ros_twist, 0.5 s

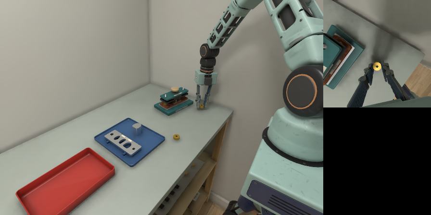R 423 -323 41, -1 1 -100, -73 -68 0, 26. Base. Camera 98 471 514, 51 -68 -52, -80 -61 1

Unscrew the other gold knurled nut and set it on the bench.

twist: {linear: {x: -0.002, y: 0.002, z: -0.032}, angular: {x: 0.00, y: 0.00, z: 0.00}}
gripper: {position: 0.000}
cmd_vel: {linear: {x: 0.000, y: 0.000}, angular: {z: 0.000}}
